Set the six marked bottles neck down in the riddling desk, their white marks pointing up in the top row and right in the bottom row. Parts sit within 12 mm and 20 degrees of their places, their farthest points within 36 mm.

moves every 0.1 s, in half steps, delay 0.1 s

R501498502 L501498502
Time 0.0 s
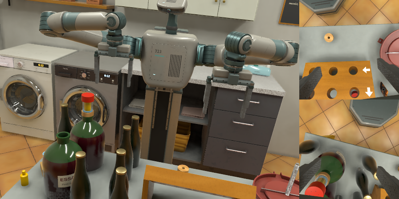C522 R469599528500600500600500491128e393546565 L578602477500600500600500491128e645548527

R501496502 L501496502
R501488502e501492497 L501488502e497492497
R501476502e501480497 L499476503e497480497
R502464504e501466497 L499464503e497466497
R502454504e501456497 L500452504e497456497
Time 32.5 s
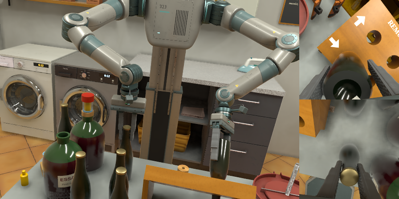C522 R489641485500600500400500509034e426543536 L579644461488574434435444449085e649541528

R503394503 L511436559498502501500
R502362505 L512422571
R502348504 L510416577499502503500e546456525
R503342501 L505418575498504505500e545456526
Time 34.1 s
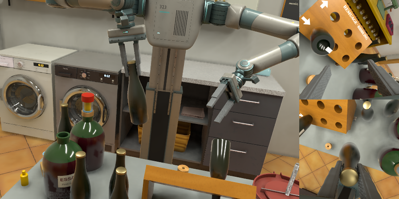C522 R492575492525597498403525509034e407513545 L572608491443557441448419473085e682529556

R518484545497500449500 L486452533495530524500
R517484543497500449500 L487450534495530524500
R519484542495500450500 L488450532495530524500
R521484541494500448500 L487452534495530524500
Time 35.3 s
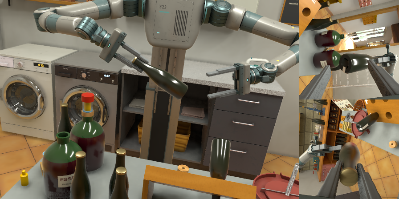C522 R503572512590544492457590504034e383544579 L566583507404521480479402498085e691539574

R524478540495500445500 L492446541501530522500
R526478539496500447500 L490448537501530522500
R522480534496502451500 L491454535502526519500
R519482529495500459500 L493460527502522514500
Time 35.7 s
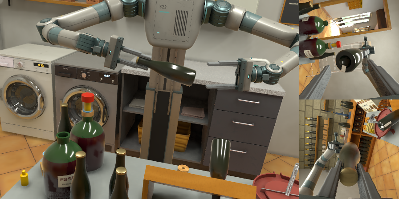C522 R507569518598517491483599502034e383557588 L565574513400508497492400500085e689540572

R514484522496500467500 L495470522500516511500
R511486515 L496480515501510506500
R507486510499500483500 L498490510500506504500
R503486507498498486500
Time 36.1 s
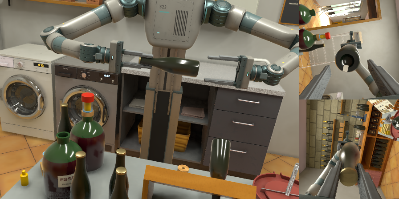C522 R509569522599502490498600501034e385566592 L564569517400501508499400500085e688542570

hold
hold
hold
L497500503
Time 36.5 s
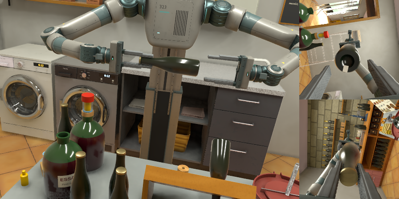C522 R509568522600501491499600500034e386567592 L564569517400500509500400500085e688542569

L492500501501500502500
L480502500
L468502501502500504500
L449502503
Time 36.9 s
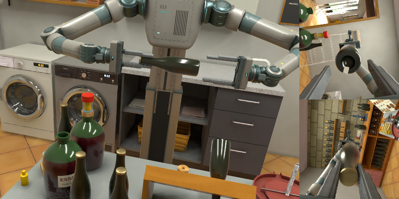C522 R509568522600501491499600500034e386567592 L562569517400499509501400500085e687543569

L431500507500500504500
L416498509
L409496512
L411496511
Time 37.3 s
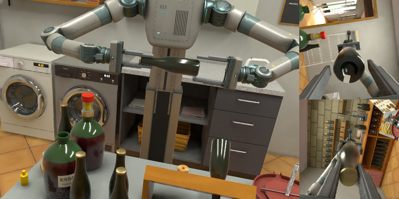C522 R509568522600501491499600501034e386567592 L551569517401497510503400499085e683548563

L418494513
L432496510
L448496510
L468496508
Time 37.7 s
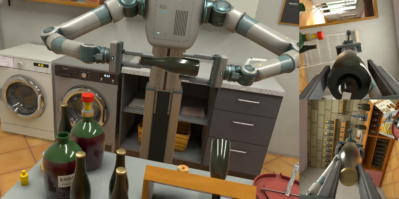C522 R509568522600501491499600501034e386567592 L537569518401497510503400499085e676552556

L483496506
hold
hold
hold
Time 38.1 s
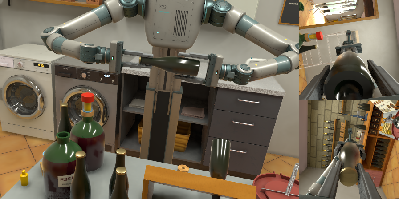C522 R509568522600501491499600500034e386567592 L534569519400497509503400499085e674554554

L501498502500500500460
L501498502500500500460
L500498504500500500460
L500498504500500500490
L500498504500500500490
L500498504500500500490
